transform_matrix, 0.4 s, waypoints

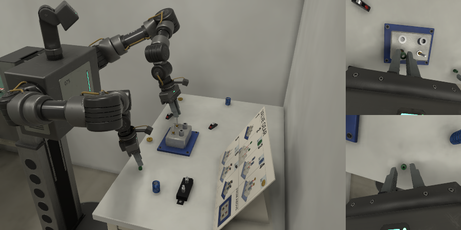R 422 -79 49, 23 14 -96, 50 -86 0, 30. L 500 184 136, 34 -4 -94, -13 -99 -1, 14. Base. Camera 848 -981 830, -26 83 -50, 95 30 0
right matrix: 0.832 0.503 0.233 0.422 0.484 -0.864 0.138 -0.079 0.271 -0.002 -0.963 0.049; gripper: 0.030
left matrix: 0.932 -0.129 0.339 0.500 -0.123 -0.992 -0.039 0.184 0.341 -0.005 -0.940 0.136; gripper: 0.014
base: 0.000 0.000 0.000

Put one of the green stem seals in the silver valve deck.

right matrix: 0.832 0.503 0.233 0.421 0.484 -0.864 0.138 -0.079 0.271 -0.002 -0.963 0.049
left matrix: 0.932 -0.129 0.339 0.500 -0.123 -0.992 -0.039 0.186 0.341 -0.005 -0.940 0.129; gripper: 0.000
